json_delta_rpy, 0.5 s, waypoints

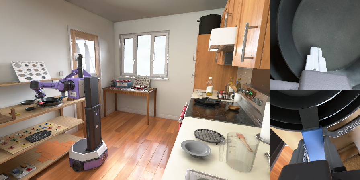R 383 -10 94, 1 1 -100, 87 -49 0, 33. L 496 192 57, -13 -31 -94, -97 -14 19, 0. Base. Camera -1266 1535 574, 34 -92 -19, -94 -34 0

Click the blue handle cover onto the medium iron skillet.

{"right": {"position": {"x": 1.3, "y": 0.8, "z": 6.0}, "rotation": {"roll": -0.4, "pitch": 0.4, "yaw": 0.0}, "grip": 0.25}, "left": {"position": {"x": 0.1, "y": 0.8, "z": -8.3}, "rotation": {"roll": -0.1, "pitch": 0.8, "yaw": -0.1}}}
